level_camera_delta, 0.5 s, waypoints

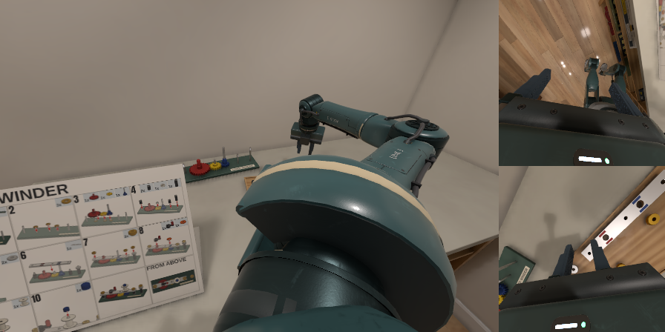R 222 379 664, 12 95 29, 91 1 -42, 33. L -374 154 -242, 0 100 0, 41 0 91, 110. Base. Head -66 34. Camera 493, 0 56 83, 100 0 0

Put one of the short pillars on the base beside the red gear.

R699525474500491500500 L500500500 B500500500
